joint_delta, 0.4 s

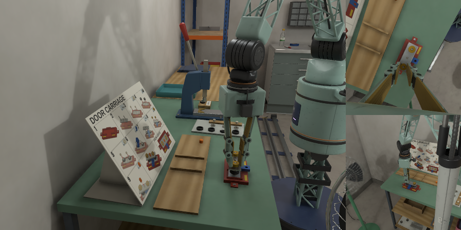R joints -57 46 103 0 31 130, 461 652 878, 0 0 -100, -96 -28 0, 24. Torso joints 145. Base. Camera 505 1465 1338, 19 -91 -36, -98 -20 -1

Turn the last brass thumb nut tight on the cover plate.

R500501499498502842492 B500500500
